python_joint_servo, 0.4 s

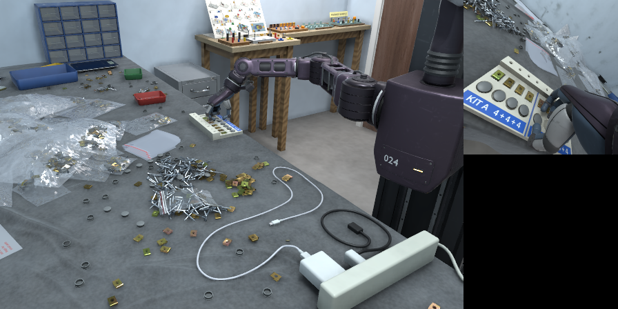R joints 92 133 -94 81 109 -56 -36, 113 -659 13, -1 0 -100, 92 -39 -1, 14, tips 15 21 91, 14 57 92, 6 37 59, -8 34 52, -18 34 47. Torso joints 443. Base. Camera 899 302 512, -59 -67 -45, -75 66 1
arm.servo_j([1.604, 2.315, -1.639, 1.409, 1.908, -0.977, -0.626])
arm.gripper.move(0.014)
arm.move_thumb(0.015, 0.021, 0.091)
arm.move_index(0.014, 0.057, 0.092)
arm.move_middle(0.006, 0.037, 0.059)
arm.move_ring(-0.008, 0.034, 0.052)
arm.move_little(-0.018, 0.034, 0.047)
torso.move(0.443)
base.move(0.000, 0.000, 0.000)

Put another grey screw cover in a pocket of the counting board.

arm.servo_j([1.521, 2.297, -1.543, 1.515, 1.877, -0.967, -0.474])
arm.gripper.move(0.013)
arm.move_middle(0.006, 0.037, 0.061)
arm.move_ring(-0.008, 0.034, 0.054)
arm.move_little(-0.018, 0.033, 0.049)
